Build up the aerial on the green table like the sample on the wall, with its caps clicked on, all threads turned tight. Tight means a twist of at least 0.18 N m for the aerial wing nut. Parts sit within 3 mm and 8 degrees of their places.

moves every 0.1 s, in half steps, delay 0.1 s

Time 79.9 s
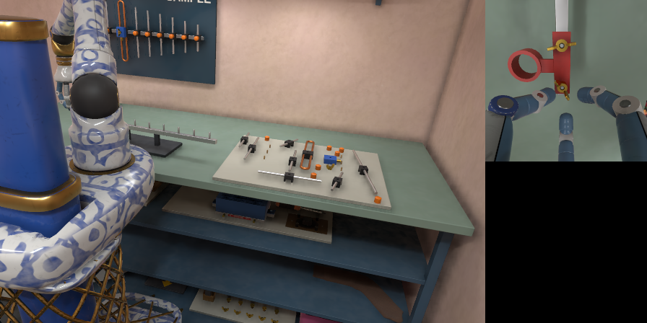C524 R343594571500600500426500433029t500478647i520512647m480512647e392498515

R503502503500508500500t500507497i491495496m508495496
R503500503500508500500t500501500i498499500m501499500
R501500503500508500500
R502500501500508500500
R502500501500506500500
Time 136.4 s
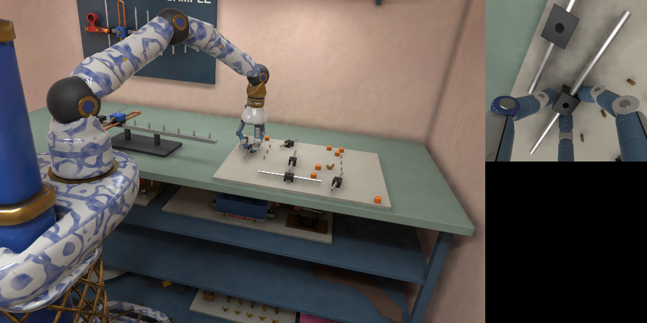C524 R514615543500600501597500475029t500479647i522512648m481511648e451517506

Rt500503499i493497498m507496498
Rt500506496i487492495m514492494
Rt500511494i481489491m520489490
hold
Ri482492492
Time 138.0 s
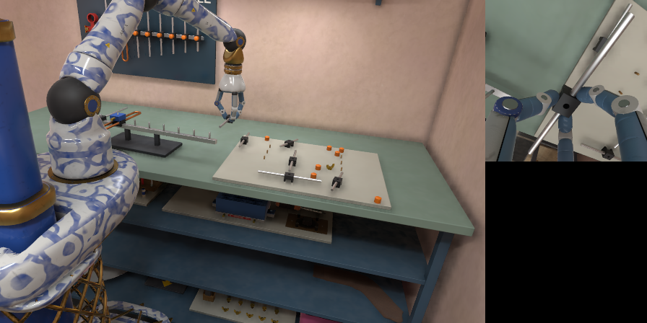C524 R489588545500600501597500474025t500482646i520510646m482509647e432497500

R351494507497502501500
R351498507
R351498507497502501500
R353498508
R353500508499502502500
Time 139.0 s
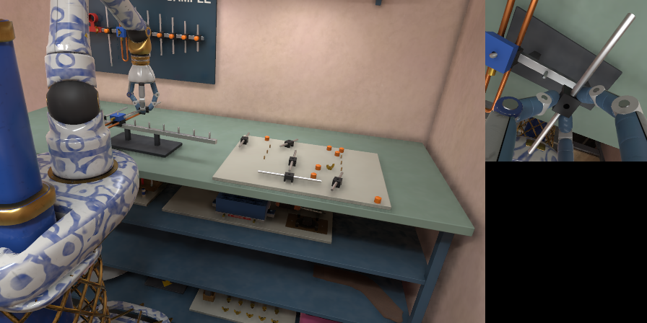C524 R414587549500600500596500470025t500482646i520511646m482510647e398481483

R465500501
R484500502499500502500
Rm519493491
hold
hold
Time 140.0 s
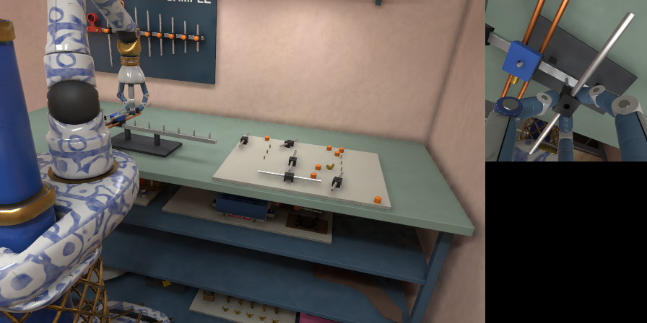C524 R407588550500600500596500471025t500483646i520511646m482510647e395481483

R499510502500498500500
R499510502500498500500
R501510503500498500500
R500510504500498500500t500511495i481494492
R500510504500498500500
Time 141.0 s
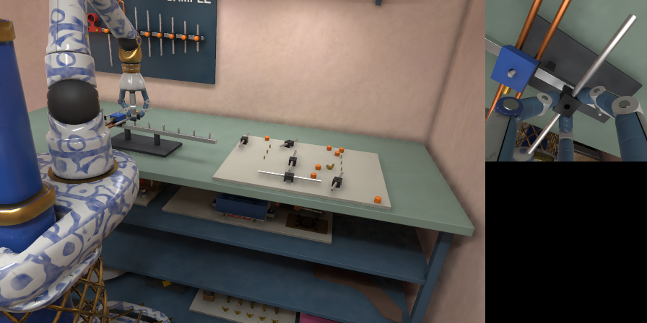C524 R407594551500600500596500473025t500483646i520512647m482510647e394484487

R500510500
R500510500
R501510498
R503512499
R503512499
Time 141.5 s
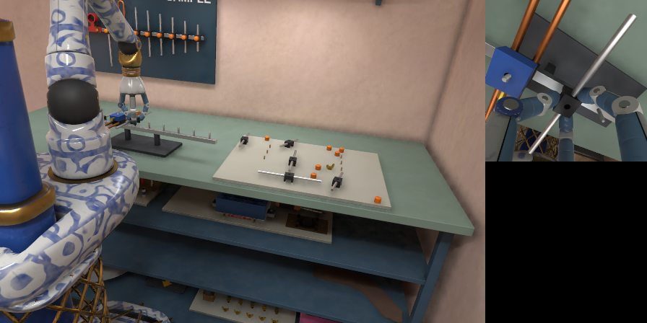C524 R407597551500600500596500473025t500483646i520512647m482510647e393485489

R502512501
R502510501
R503510499
R503510499t500510495m521494490
R503510499
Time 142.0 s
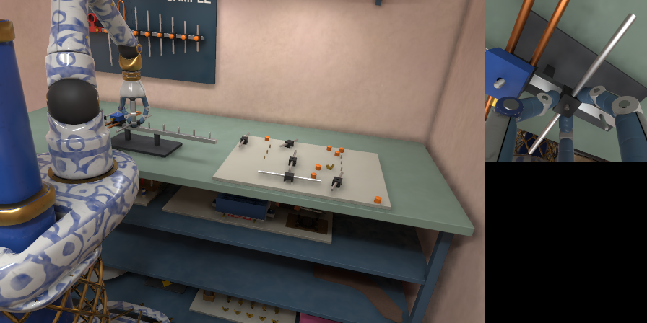C524 R407600551500600500596500473025t500483646i520512647m482510647e393486490

R503508499
hold
R502500501
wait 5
R503498499t500505498i489496496m512496495
Rt500501500i499500500m501500500
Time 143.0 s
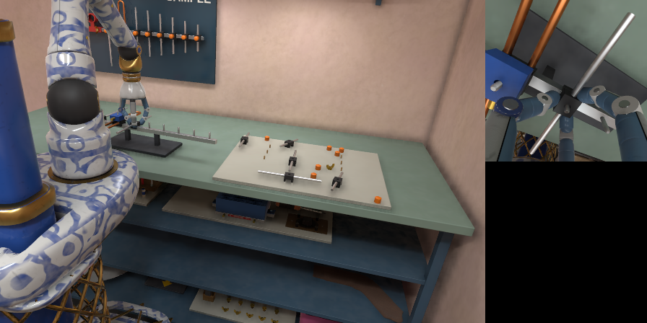C524 R407601551500600500596500473025t500483645i520512647m482511647e393486491

Rt500499500i501500500m499500500
R502498501t500499500i501501500m499501500
Rt500499499i501501499m499501499
Rt500498499i502502499m498502499
Rt500492500i505504500m494504500
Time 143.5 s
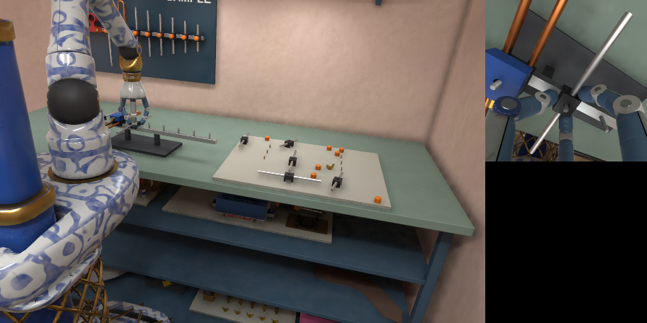C524 R407601551500600500596500473029t500481646i522512647m480511647e393486491

R500492500t500493500i503503500m496503500
R500474500t500490501i507504500m493504500
R506456496500496500500t500488501i509505500m491505500
R517438490500492500500i507504500
R544440477500482500500i503502500
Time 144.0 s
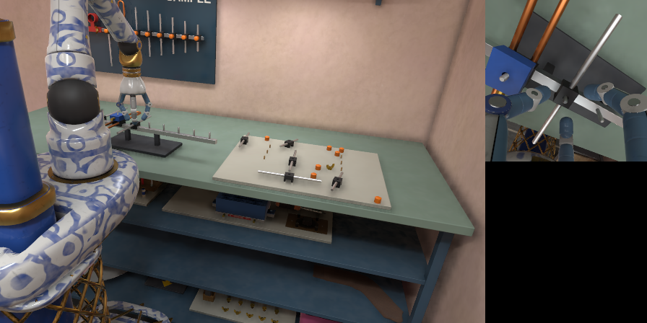C524 R408596551500600500597500474049t500468647i530517647m472516647e394484488

R579464458500466500500
R608484444499454502500
R625494434497448501500
R629498431498446499500
R631500430500444500500
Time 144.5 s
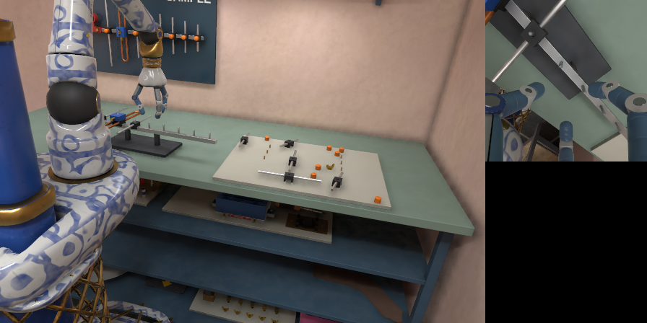C524 R431587538500600500600500508060t500463647i533519647m467519647e405478477

R631502430500442500500
R631500430500442500500
R633500430500444500500
R631500431500446500500
R622502437499448497500
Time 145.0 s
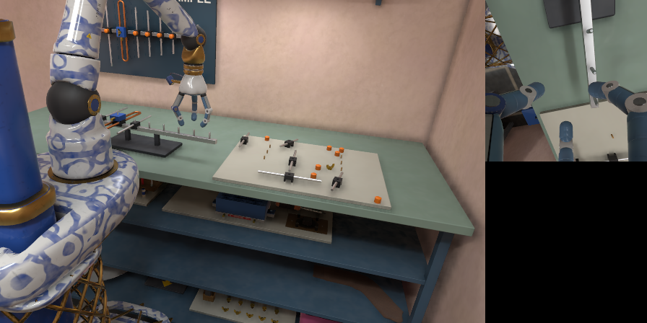C524 R467587519499600501581500558060t500463647i533519647m467519647e418478474

R608506444499452497500
R595520450501456498500
R589548454501454498500
R578566460501456498500
R563568467501462498500
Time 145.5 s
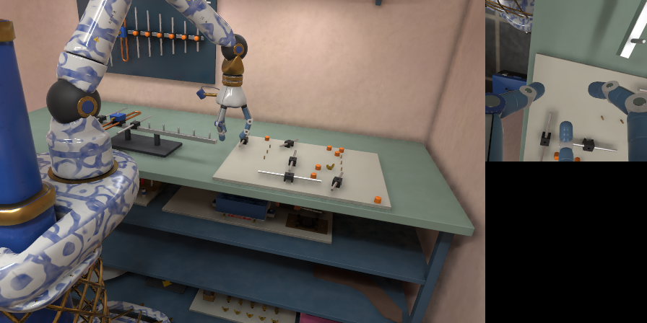C524 R496592503500600500547500588060t500463647i533519647m467519647e435484477

R542556476501470498500
R525538486501482498500e530522512
R513520494501490498500
R504508500
R500502500
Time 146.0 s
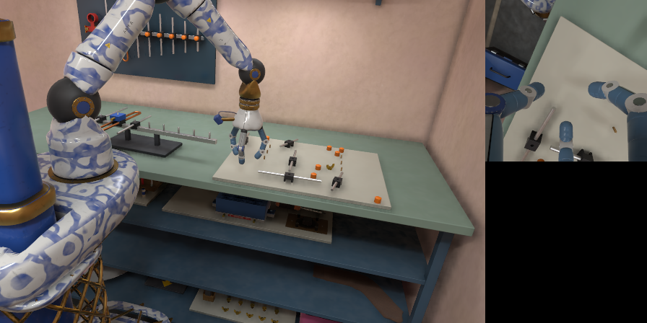C524 R507605497500600500524500597060t500463647i533519647m467519647e447491480

hold
hold
B500498500
B500490500
B500478500
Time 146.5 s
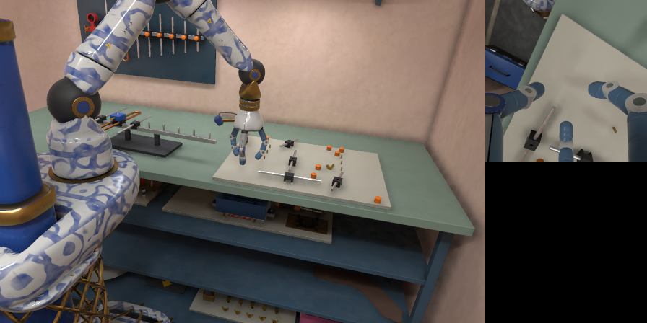C524 R508605497500600500524500597060t500463647i533519647m467519647e447491480

B500468500
B500461500
B500456500
B500456500
B500459500
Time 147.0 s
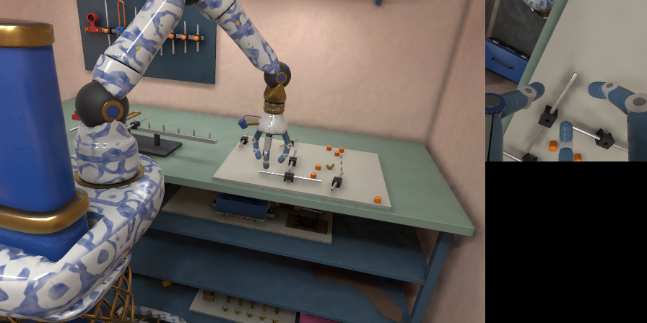C524 R527605492500600500524500597060t500463647i533519647m467519647e464491476

B500465500
B500475500
B500487500
hold
hold
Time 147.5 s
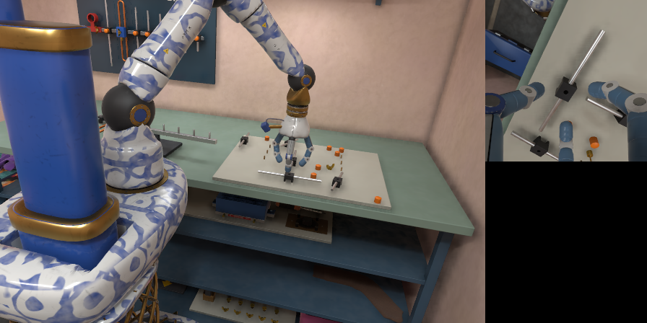C524 R541605489500600500524500597060t500463647i533519647m467519647e480491472

hold
R500502500t500501500m501499500
R502510501t500506500i496497500m505497500
R504522500500498500500
R505532498t500506500i496497500m505497500
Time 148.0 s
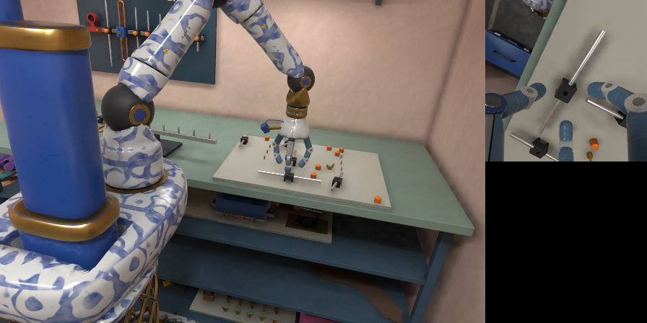C524 R541607489500600500524500597054t500466647i531518647m469518647e481492472

R503536499t500506500i495498500m505497500
R500530500t500506500i495498500m505497500
R500520500t500506500i495498500m505497500
R500510500t500506500i496497500m505497500
Rt500506500i496497500m505497500
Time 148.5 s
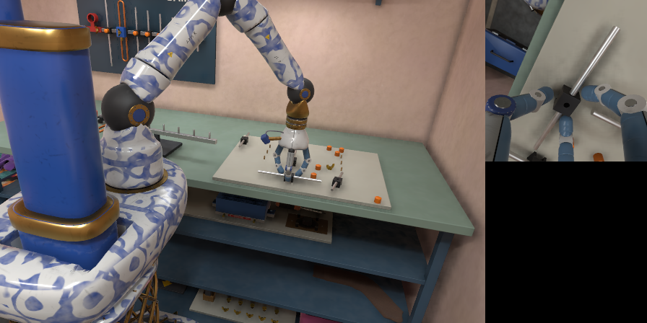C524 R541614489500600500523500597038t500475647i525515647m477513647e485496474

Rt500506500i496497500m505497500
Rt500506500i496498500m505497500
Rt500506500i499500500m501500500
Rt500503499i496498499m505498498
Rt500507496i489494495m511494494
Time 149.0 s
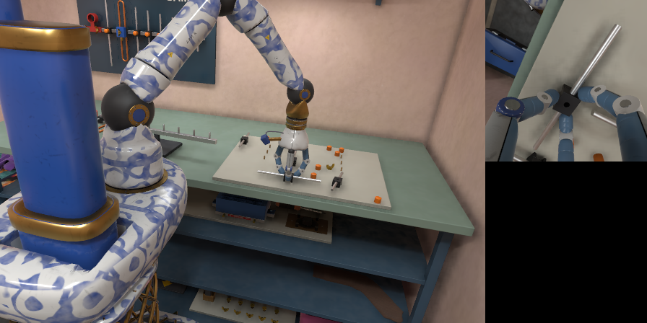C524 R541614489500600500523500597028t500482648i522512647m480512648e485496474

Rt500511494i483490492m518489491
Rt500512493i482490491m518489490
Ri483491492
Ri483492492
Rt500511495
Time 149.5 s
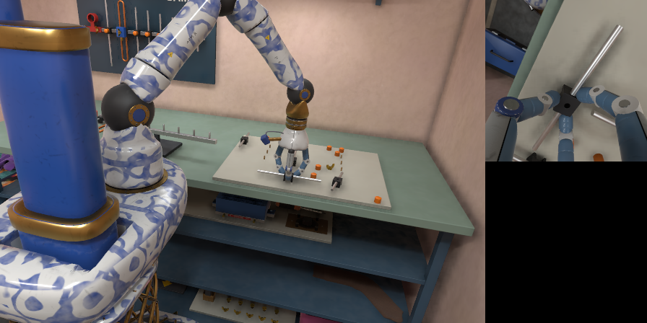C524 R541614489500600500523500597025t500483646i520511646m482510646e485496474

hold
hold
R500484500
R500462500500498500500
R491430505500496500500
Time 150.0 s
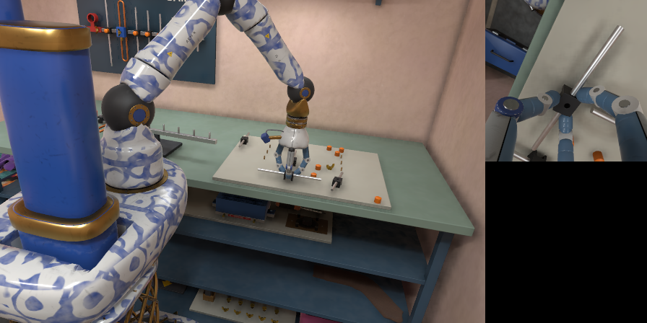C524 R541613489500600500523500597025t500483646i520511646m481510646e484495474

R479406515500492500500
R451404532500482500500
R421416548499470502500
R395442564499462502500m518491491
R381466571499456502500
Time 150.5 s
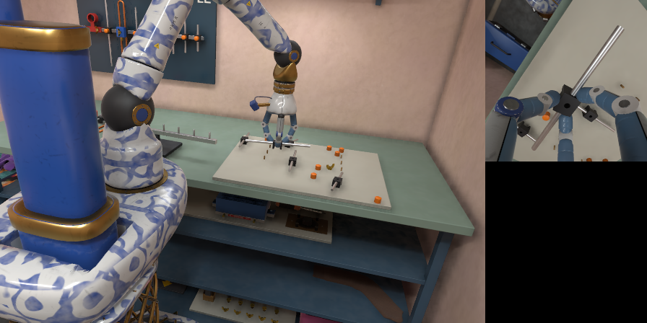C524 R528589497501600501506499600025t500483646i520511646m481510646e469483467

R376484573499454502500
R374496573499454502500
R371500569499452502500
R370500567499452502500
R369500564499454502500
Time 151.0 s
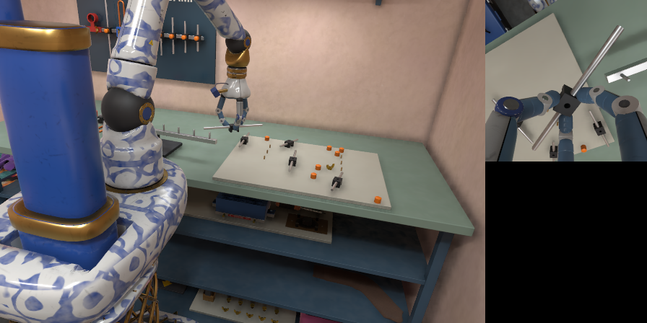C524 R497586515501600500467500594025t500483646i520511646m481510646e454478464

R367500563499454502500
R369500560501454503500
R367500559501452503500
R368500557501452503500
R368500557501454503500
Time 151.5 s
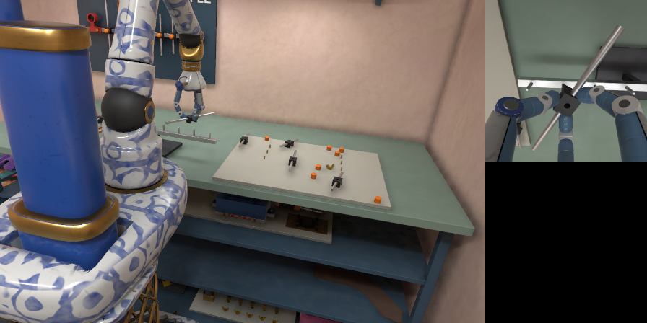C524 R457586534501600500426501568025t500483646i520511646m481510646e445478468

R373500553501456503500i482493491m518492491
R385502547499460502500
R405502540501468503500
R423500532501474503500
R447498520502482501500
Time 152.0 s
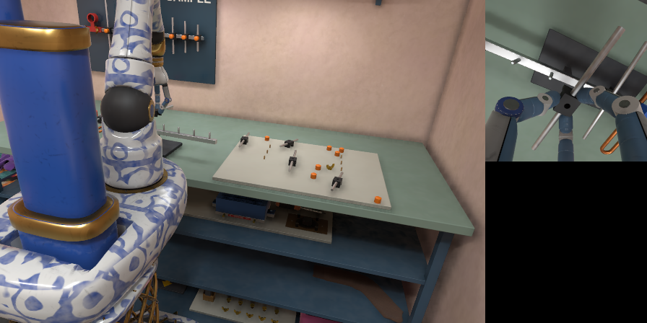C524 R426586547500600500407500537024t500484646i520511646m481510646e438482478

R470500512502490501500
R487500506
hold
R500500500
hold
R500500500500498500500
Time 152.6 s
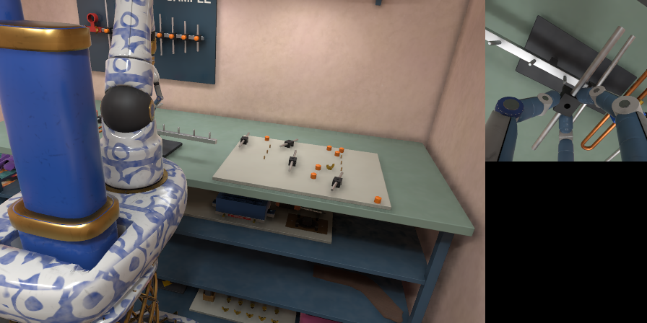C524 R420586549500600500405500530024t500484646i520511646m481510646e436484481

R503504499
R503508497499498502500
R504510495
R504508495
R501508496502498501500
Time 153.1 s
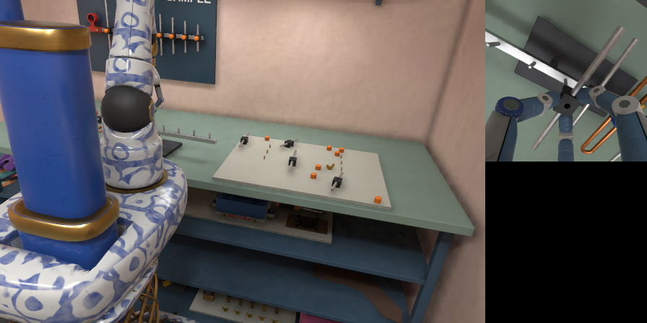C524 R421588548499600500404499529024t500484646i520511646m481510646e437484481

R501510496501498503500
R504510495
R504510495
R501508496500498500500t500510496m519493491e496500500
R501510496e495502502
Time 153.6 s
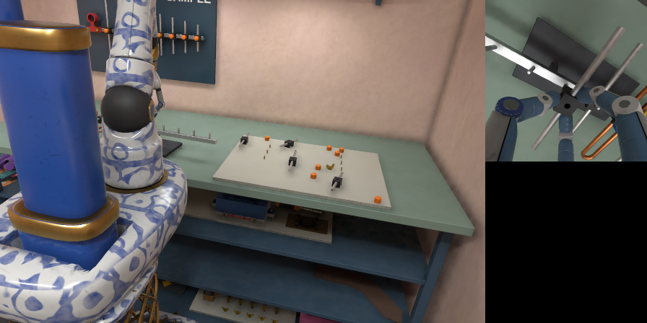C524 R421591547498600500404498528024t500484646i520511646m481510646e437484481

R501510498e499502504
R500510500e499502504
R500510500
R500512500
R502510501
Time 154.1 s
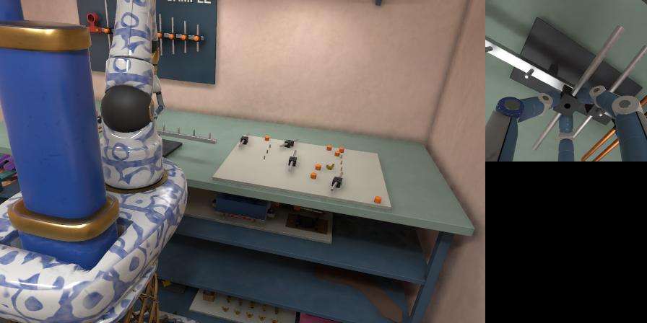C524 R421594547498600500404498527025t500484646i520511646m482511646e436485482

R500510500
R500510500
R501510498
R501512498
R500512500
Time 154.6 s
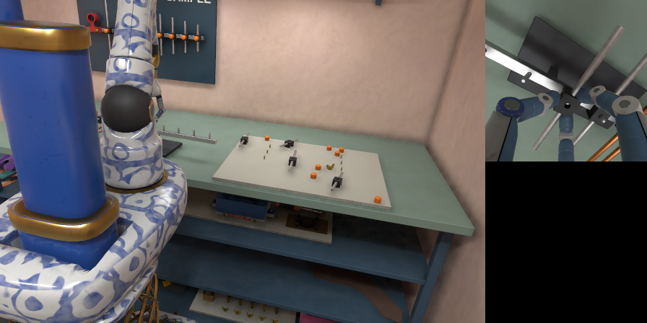C524 R421597547498600500404498527025t500484646i520512646m482511647e436486484

R500510500
R500510500
R500510500
R500510500
R503508499
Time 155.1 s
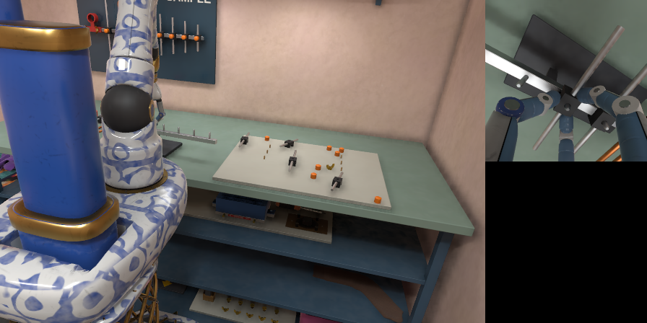C524 R421600547498600500404498527025t500484646i520512646m482511647e436487485

hold
R500502500
R500502500
hold
Rt500506497i488496495m512495495
R500500500t500501499i498499499m502499499
Rt500499500i501500500m499500500
R500500500t500499500i501501500m499501500
Rt500498500i501501500m499501500
Rt500497500i502501500m498501500
Rt500491500i506503500m495503500
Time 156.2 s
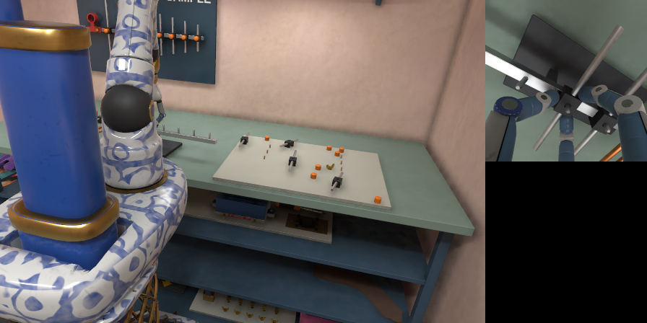C524 R421601547498600500404498527030t500481646i522513646m480512647e436487486

Rt500496500i502501500m498501500
R500488500t500491500i505503500m495502500
R500472500t500488500i508505500m492504500
R510452497t500487500i510506500m490505500
R523436496499500502500i506504500m493504500
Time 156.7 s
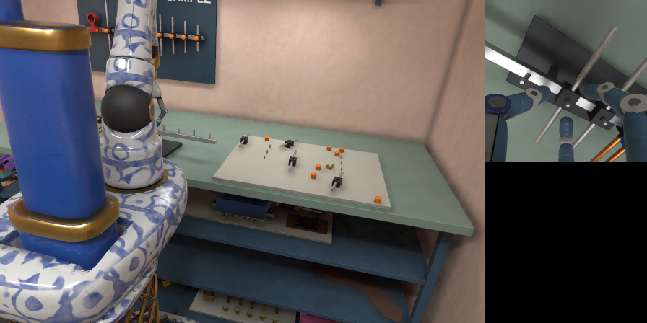C524 R422597547498600500404498527050t500468646i530517647m472516647e436486484

R552446488i501501500
R587468481
R617486476500498500500
R631496473
R637500470
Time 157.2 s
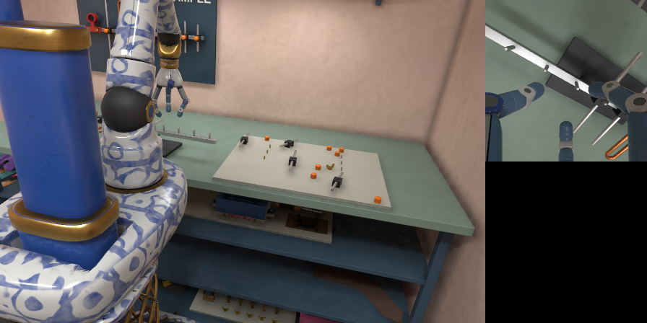C524 R444587542497600501404497526060t500462646i533519647m467519647e443481475

R638500471499500497500
R637500470
R637500469
R634500472
R630502472501498498500
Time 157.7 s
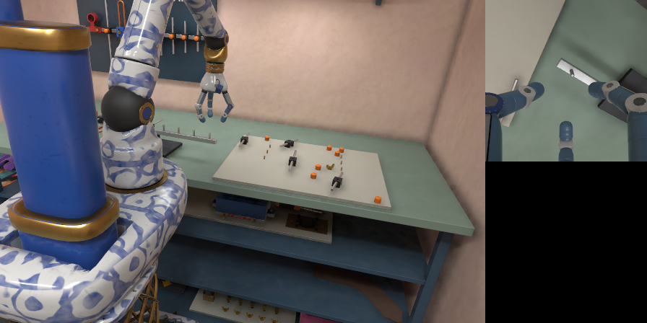C524 R478587535498600500404498526060t500462646i533519647m467519647e455481471

R624512474
R624524474
R626536475e556534522
R629544474501500496500
R624546474
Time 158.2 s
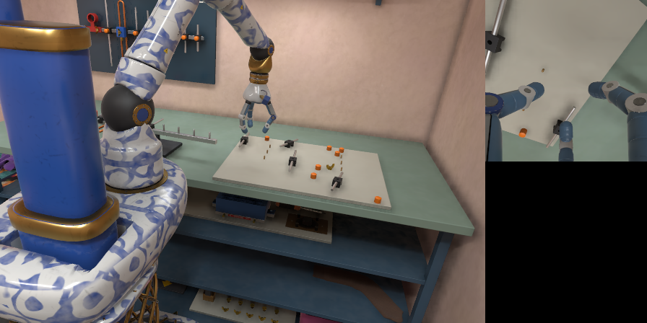C524 R517593526498600500403498525060t500462646i533519647m467519647e470487475

R618546474
R601542478
R582534483
R556524490
R535516494
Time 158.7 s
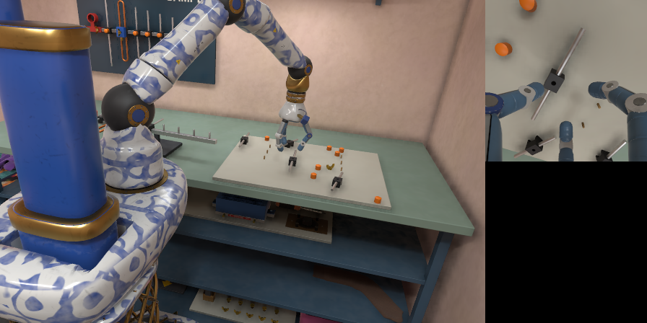C524 R543603520499600500403499525060t500462646i533519647m467519647e488501478

R518508498
R506502500501498498500
hold
hold
R500510500t500503501i497498500m504498500
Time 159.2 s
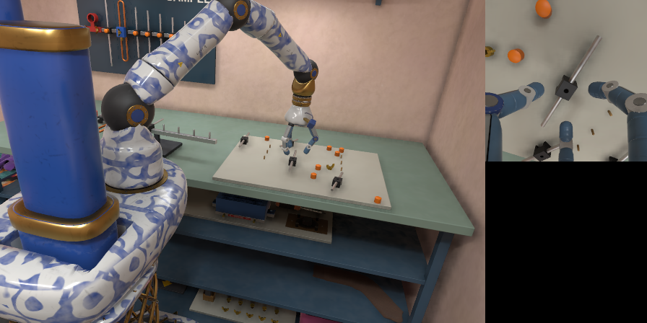C524 R548605519500600500403500524060t500462646i533519647m467519647e491504478

R500522500t500504501i496497500m505497500
R500532500t500504500i496497500
R500536500t500506500i496497500m505497500
R500528500t500506500i496498500m505497500
R500520500t500505500i496498500m505497500
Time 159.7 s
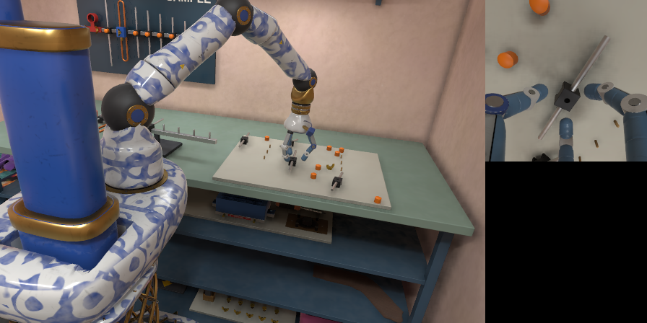C524 R548612519500600500403499524048t500468647i528516647m473516647e493507479

Rt500506500i496498500m505497500
Rt500506500i496498500m505497500
Rt500505500i496498500m505497500
Rt500505500i496498500m505497500
R500500500t500505500i496498500m505497500
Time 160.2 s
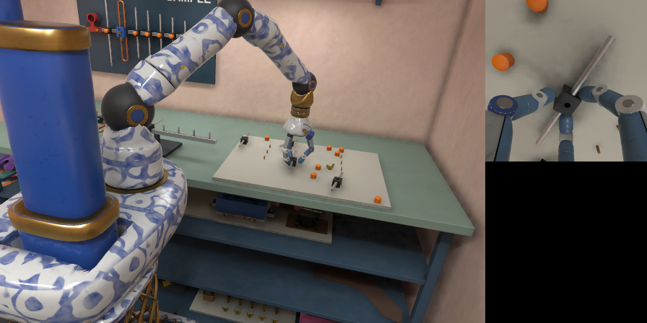C524 R548614519500600500403500524033t500477647i523513647m480512647e494508479

Rt500505500i499500500m501500500
Rt500505500
hold
Rt500504498i492495497m510495496
Rt500508495i485491493m516491492
